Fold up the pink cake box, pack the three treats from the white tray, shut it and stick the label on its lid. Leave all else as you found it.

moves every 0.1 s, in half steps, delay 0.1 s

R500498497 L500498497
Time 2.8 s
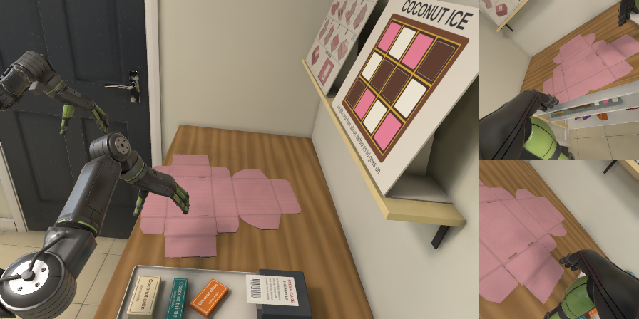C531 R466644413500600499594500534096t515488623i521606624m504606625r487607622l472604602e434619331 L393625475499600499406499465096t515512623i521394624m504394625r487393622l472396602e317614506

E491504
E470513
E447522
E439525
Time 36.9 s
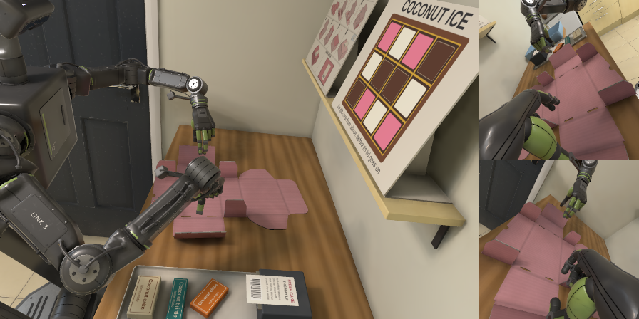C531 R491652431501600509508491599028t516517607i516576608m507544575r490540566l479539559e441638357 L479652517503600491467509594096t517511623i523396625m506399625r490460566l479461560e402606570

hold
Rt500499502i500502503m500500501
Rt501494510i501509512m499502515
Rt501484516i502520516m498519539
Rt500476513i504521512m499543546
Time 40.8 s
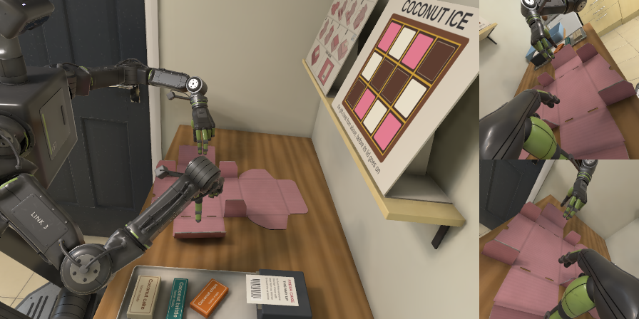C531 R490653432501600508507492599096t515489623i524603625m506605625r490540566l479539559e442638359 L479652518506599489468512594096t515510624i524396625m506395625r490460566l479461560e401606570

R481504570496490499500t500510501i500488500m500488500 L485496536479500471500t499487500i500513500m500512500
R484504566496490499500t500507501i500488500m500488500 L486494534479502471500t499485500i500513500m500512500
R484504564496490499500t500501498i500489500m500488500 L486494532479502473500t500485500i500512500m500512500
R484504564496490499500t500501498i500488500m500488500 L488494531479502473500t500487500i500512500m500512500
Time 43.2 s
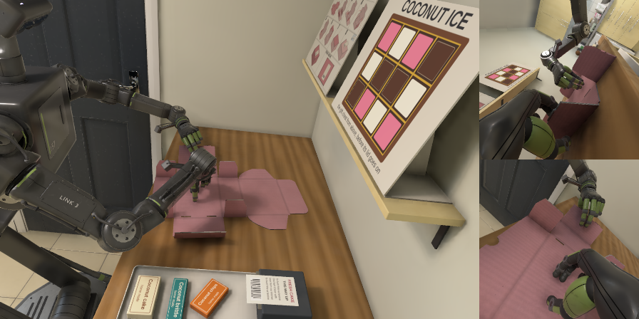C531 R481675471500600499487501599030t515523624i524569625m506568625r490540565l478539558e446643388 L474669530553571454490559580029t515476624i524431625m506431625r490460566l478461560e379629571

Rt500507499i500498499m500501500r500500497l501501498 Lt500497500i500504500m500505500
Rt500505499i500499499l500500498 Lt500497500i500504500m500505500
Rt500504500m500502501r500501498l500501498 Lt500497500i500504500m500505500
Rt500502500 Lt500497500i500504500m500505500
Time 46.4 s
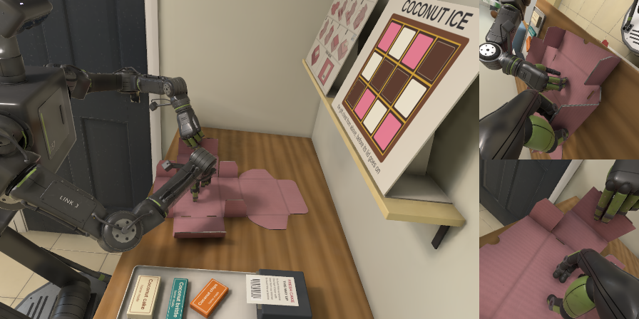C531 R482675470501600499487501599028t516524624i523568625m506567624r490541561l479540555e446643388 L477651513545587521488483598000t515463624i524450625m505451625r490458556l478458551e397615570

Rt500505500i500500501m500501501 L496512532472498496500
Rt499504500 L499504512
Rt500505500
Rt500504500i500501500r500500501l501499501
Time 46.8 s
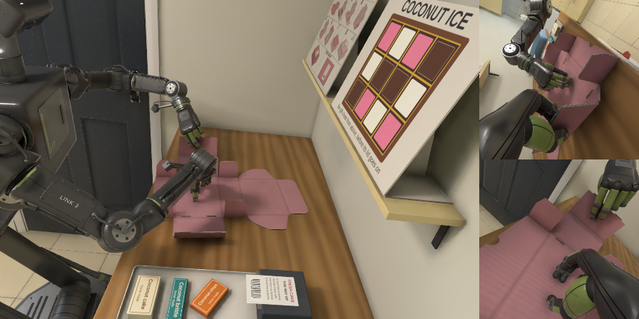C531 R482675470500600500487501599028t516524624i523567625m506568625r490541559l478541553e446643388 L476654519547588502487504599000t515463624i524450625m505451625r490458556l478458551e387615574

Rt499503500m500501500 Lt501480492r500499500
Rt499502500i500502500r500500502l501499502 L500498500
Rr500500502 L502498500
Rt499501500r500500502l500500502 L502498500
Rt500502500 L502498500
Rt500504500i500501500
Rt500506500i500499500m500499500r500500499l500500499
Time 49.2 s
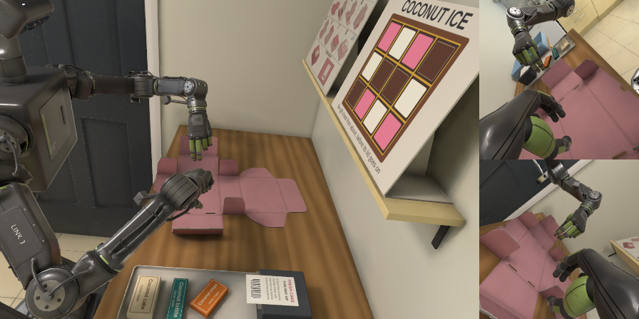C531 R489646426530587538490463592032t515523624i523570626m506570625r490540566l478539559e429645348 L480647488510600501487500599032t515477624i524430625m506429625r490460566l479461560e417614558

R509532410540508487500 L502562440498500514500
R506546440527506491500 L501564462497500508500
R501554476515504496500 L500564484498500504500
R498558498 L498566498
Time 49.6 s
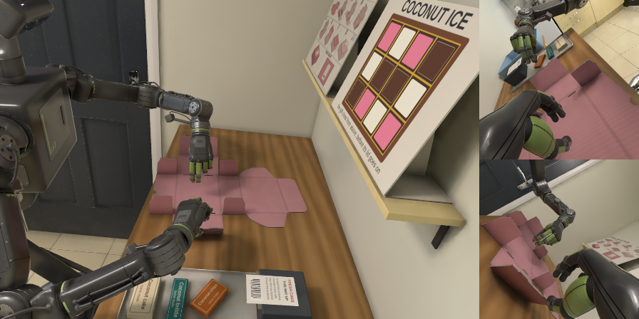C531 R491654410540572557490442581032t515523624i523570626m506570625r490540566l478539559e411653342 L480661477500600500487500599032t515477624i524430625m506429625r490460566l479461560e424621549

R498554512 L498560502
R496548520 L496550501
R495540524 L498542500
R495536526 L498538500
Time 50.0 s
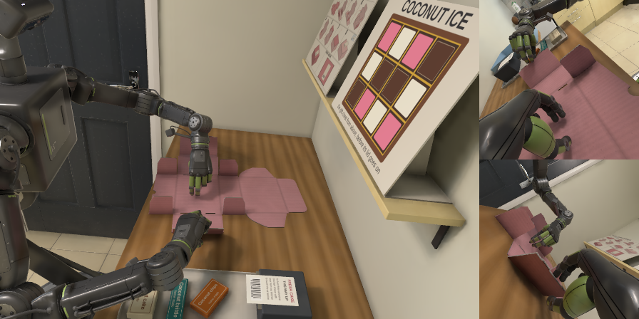C531 R491665413540571558490441580032t515523624i523570626m506570625r490540566l478539559e407658346 L480673477500600500487500599032t515477624i524430625m506429625r490460566l479461560e423627548

R495526522 L498528500
R498512512
R501504504 Lt500497500m501501500
Lt500492499i499502500m500503499r500499498l500500498
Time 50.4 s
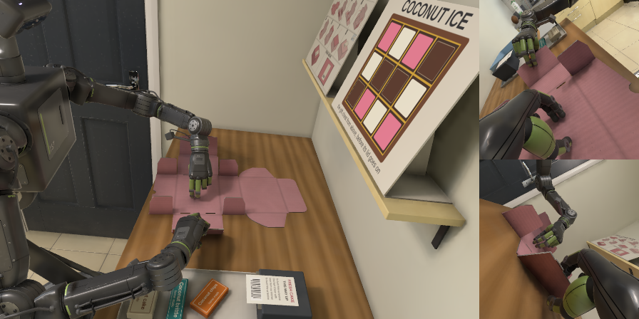C531 R490669416540571558490441580032t515523624i523570626m506570625r490540566l478539559e407660349 L480675476501600500487500599033t516478624i524431625m506430625r490460566l479461560e423628547

Lt500487498i499505500m500506499r500500497
Li499505499m500505498r500500497l501500497
Lm500503499r500500497
Lt500493499i500503500m500499500r500500497l501500498
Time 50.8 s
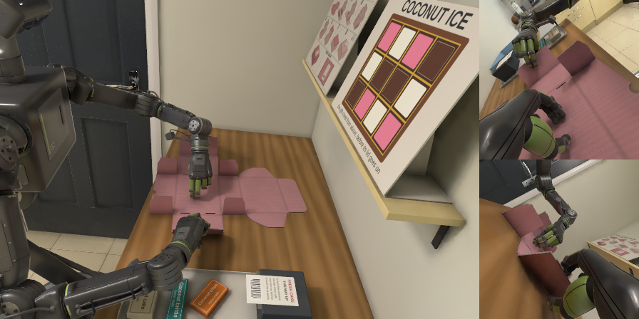C531 R490670416540571558490441580032t515523624i523570626m506570625r490540566l478539559e407660349 L480675476501600500487500599025t515474624i523433625m506435623r490460563l479461557e423628547

R502500502 Lt500497500i500500501m500498501r500500497l500500498
L496524501t500499500i500499501m500497501r500500497l500500498
Lt499500500i500497501r499499498l500499498
Lm500498501r499498500l500499500
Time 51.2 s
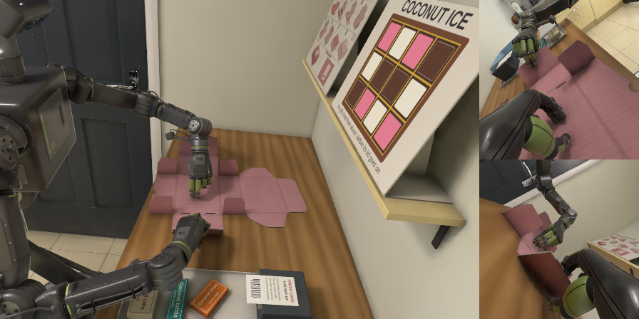C531 R490670417540571558490441580032t515523624i523570626m506570625r490540566l478539559e407660349 L481675476501600500487500599024t516473623i523435624m506433624r490460559l479460554e423628547

R499498504 Lt500501501m500498501r500499502l500500501
R494498517500502500500 Ll500501502
R488498529500504500500 Li500496501r500500503l500501502
R491498523 Lt499502501l500500502
hold
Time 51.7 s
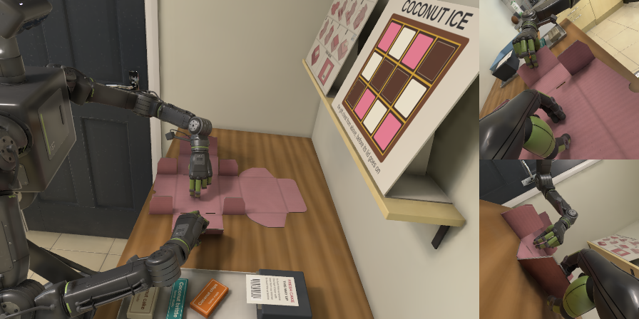C531 R489670420541571557491441580032t515523624i523570626m506570625r490540566l478539559e406661350 L481675476501600500487500599025t516473623i523435624m506432625r490459562l479461556e423628547

Li501496501r500501501l501500501
Lr500501501
Ll500500501
Lr500500501
Rt500505500i500495500m500495500
hold
Rt500505500i500494500m500494500
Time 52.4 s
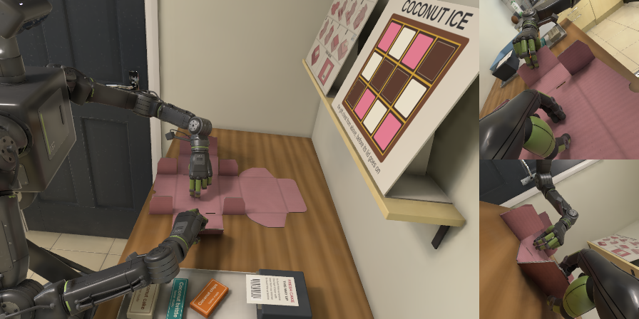C531 R488669421541571557491441580030t515524624i523568626m506569626r490540566l478539559e405661350 L481675476501600500487500599025t516473624i523435624m506432625r490460564l478460558e423628547

Rt500505500i500494500m500494500
Rt500504500i500494500m500494500
Rt500504500i500494500m500494500
Rt500504500i500494500m500494500
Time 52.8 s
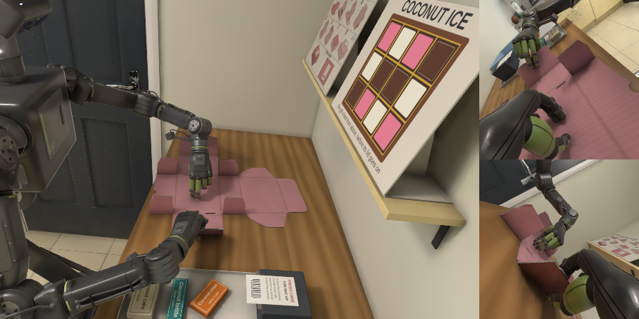C531 R489669421541571557491441580015t515531624i523561626m506561626r490540566l478539559e405661350 L481675476501600500487500599025t516473624i523435624m506432625r490460565l478460558e423628547

Rt500505500i500494500m500494500
Rt500505500i500494500m500494500
Rt500505500i500495500m500495500
R500500502t500505500
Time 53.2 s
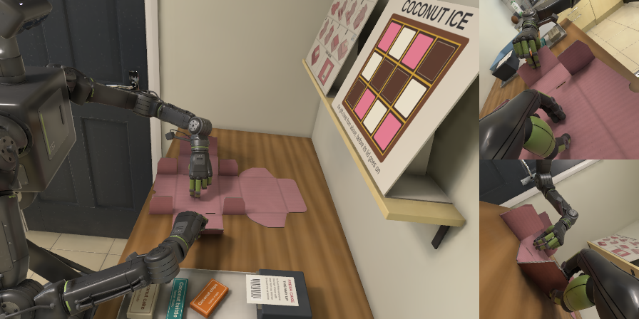C531 R489669421541571557491441580002t515536625i524554626m506554626r490540566l478539559e405661350 L481675476501600500487500599025t516473624i523435624m506432625r490460565l478460558e423628547

Rt500505498i499496498m500497498
Rt501513495i498493497m500494496r500500498l501500498
Rt502521491i497490495m499491494r500500497
R501488508488500500500t503523490l501500497
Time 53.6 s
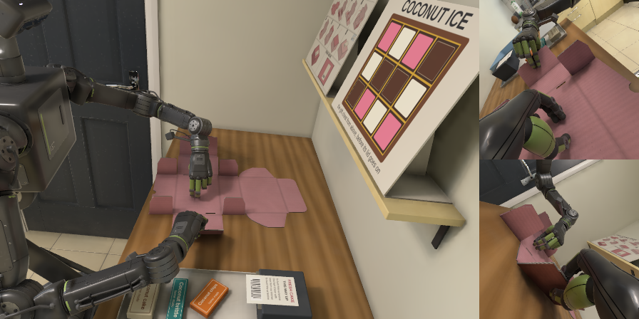C531 R488669421541571557491441580000t515536625i523550625m506551625r490540565l479539559e405661350 L481675476501600500487500599025t516473624i523435624m506432625r490460565l478460558e423628547

R499466520468500498500i498492496m499493496r500500497
R498450530454500494500t503522491r500500497l500500498
R495446536450500494500r500500497l500500498
R495450540450500494500
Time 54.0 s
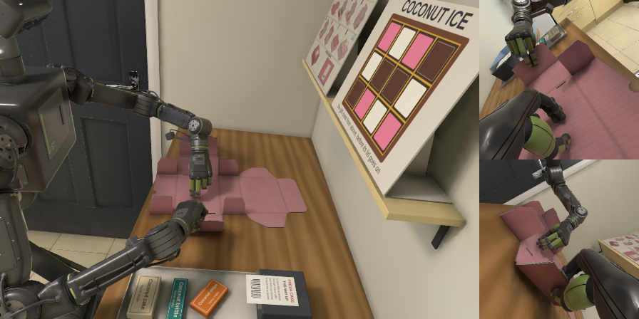C531 R488664424542580542490458590000t515537624i523549625m506550624r490540561l479540556e412656346 L481675476501600500487500599025t516473624i523435624m506432625r490460565l478460558e423628547

R494454544450500496500r500500497l500501498
R494458548450500496500
R493462552450500496500
R493468556450500494500r499501499l500501498
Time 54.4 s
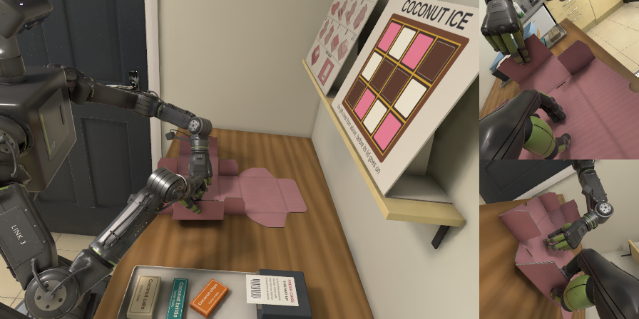C531 R487655432546588510489495599000t515537624i523549625m506550624r491540558l479540553e431646351 L481675476501600500487500599025t516473624i523435624m506432625r490460565l478460558e423628547

R495474558450500494500
R492480560452500494500
R492484562452500496500r500501499
R496490534
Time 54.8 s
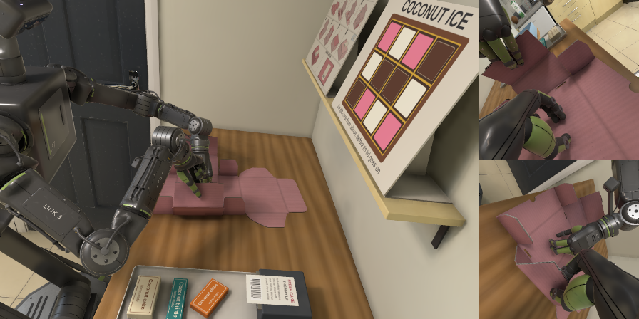C531 R486650442550584478490531595000t515537624i523549625m506550624r490541557l478541551e448636370 L481675476501600500487500599025t516473624i524435624m506432625r490460565l478460558e423628547

R500498488510498501500
R505506448538498503500r500502499
R506512436548500504500
R506516438550500506500
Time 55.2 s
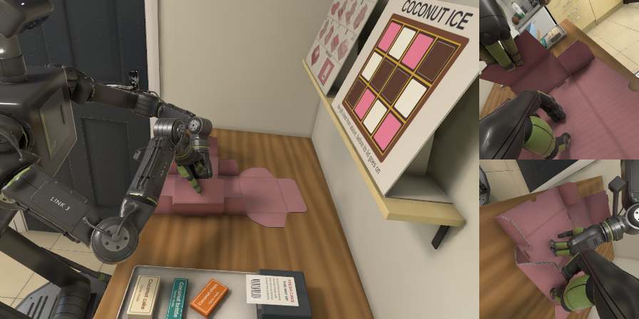C531 R486649443550584478490531595000t515537624i523549625m506550624r490542556l478541551e448636370 L481675476501600500487500599025t516472623i524434625m506431625r490460565l478460558e423628547

R505520444548500506500e418548417
R504518456538500503500e431536439
R503508478 Le498502502
Rt503523491m500494497
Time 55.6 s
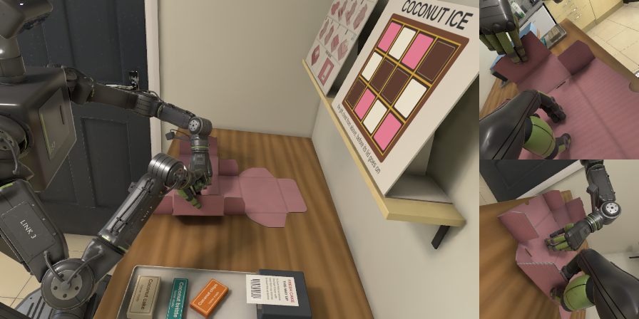C531 R487654432546588507489498599000t515537624i523549625m506550624r490543556l478541551e432645352 L481675476501600500487500599025t516473623i524435624m506432625r490460565l478460558e423628547

hold
hold
R501496490516500502500t502519492i499494497m499495497
R502488482530500504500t501508497i500497499m499498499
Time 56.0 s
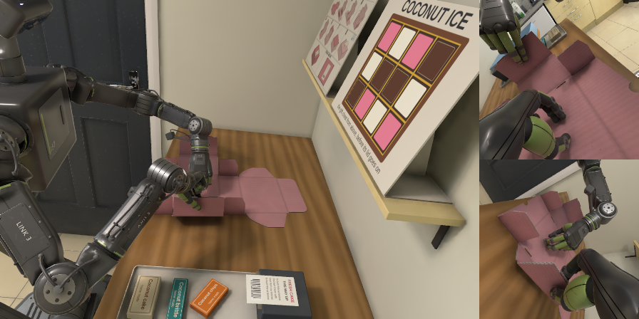C531 R487654432546588508489496599000t515537624i523550625m507550625r490543556l478541551e431645351 L481675476501600500487500599025t516473623i524435624m506432625r490460565l478460558e423627547

R503462478522500503500t500499500i500501500m500501500
R506434485t500497500i500503501m500503500
R520432503495498505500t499496500i499504501m500505500
R535454523490498513500t499487499i500517499m500515500r500498504l500500502
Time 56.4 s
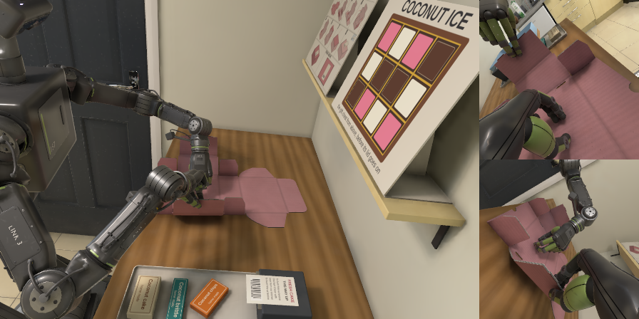C531 R488647429545587521490482598002t516534625i523551626m507551625r490543556l478541551e429645348 L481675476501600500487500599025t516473624i524435624m506432625r490460565l478460558e423627547

R551478545488498519500t499487499i500520500m500517500r500499503l500499503
R563492556485498520500t500493500i500515499r500498507l501498506
R571504563483498522500m500506501r500500504
R572514566483498524500i501501500r500500504l500500503
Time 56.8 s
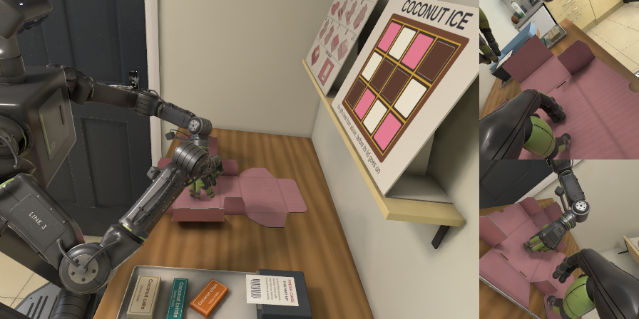C531 R498641436534593514490489599031t515522624i523569626m507568625r490541560l478540555e444636360 L481675476501600500487500599025t516473624i524435624m506432625r490460565l478460558e423627547

R569526561483498526500r500500502l500500502
R560536552487498525500r500500502l500500502
R546554538491498523500
R533568522495500522500i500500499r500499501
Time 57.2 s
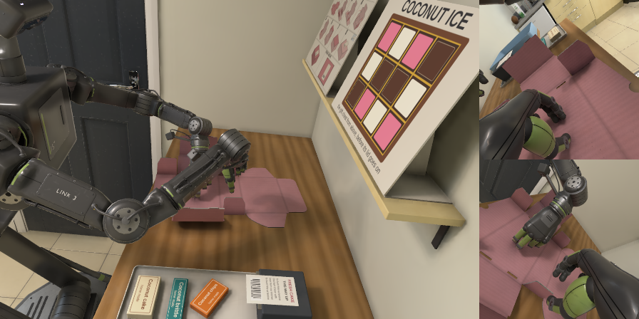C531 R512646449515599503489499599032t515523624i524570626m507570626r490541564l478539558e456625382 L481675476501600500487500599025t516473623i524434624m506432625r490460565l478460558e423627547

R519570510498500514500r500499501
R508564503
R502558500500500500500
R500552498
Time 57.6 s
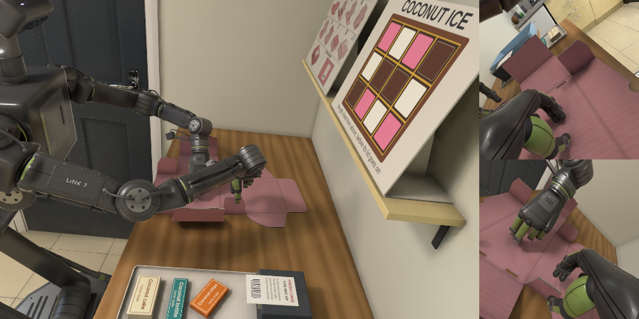C531 R516660452504600501489500599032t515523624i524570625m507570626r490540566l478539559e457623392 L481675476501600500487500599025t516473623i524434625m506431625r490460565l478460558e423627547

R500530500
hold
hold
R500498498
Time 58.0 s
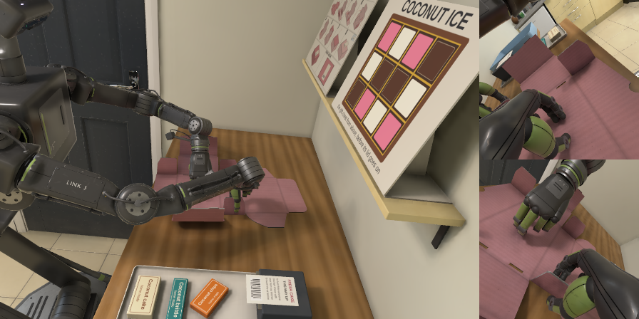C531 R516668452504600500489500599032t515523624i524570625m507570626r490540566l478540559e456626393 L481675476501600500487500599025t516473623i524434625m506431625r490460565l478460558e423627547

Rt500505500i500496500m500494500
hold
Rt500505500i500496500m500494500
Rt500504500i500496500m500494500
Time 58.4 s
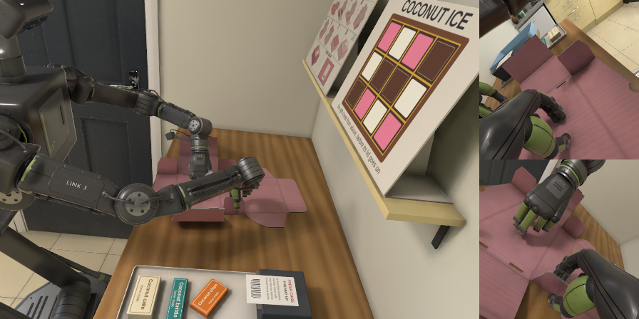C531 R516668452504600500489500599023t515527624i524567625m507565626r490540566l478540559e456626393 L481675476501600500487500599025t516473623i524434625m506431625r490460565l478460558e423627547

Rt500504500i500496500m500494500
Rt499504500i500496500m500494499
Rt499504500i500496500m500494499
Rt500504500i500496500m500495500
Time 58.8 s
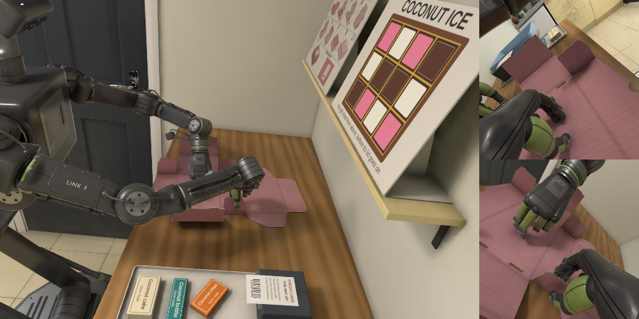C531 R516668452504600500489500599013t515532624i524562625m507558625r490540566l478540559e456626393 L481675476501600500487500599025t516473623i524434625m506431625r490460565l478460558e423627547

Rt500504500i500496500m500496500
Rt500505500i500496500m500495500
Rt500505500i500496500
Rt500501500i500495500m499500500
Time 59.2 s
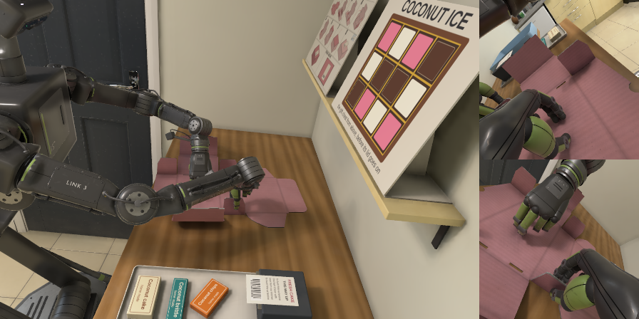C531 R516668452504600500489500599003t515537625i524557625m507552626r490540566l478540559e456626393 L481675476501600500487500599025t516473623i524434625m506431625r490460565l478460558e423627547

Rt500500499i500495500
Rt500503499i500498500m500498499
Rt501514496i498496498m500492497r500500499l501500499
Rt503525490i497492495m499488494r500500497l500500497
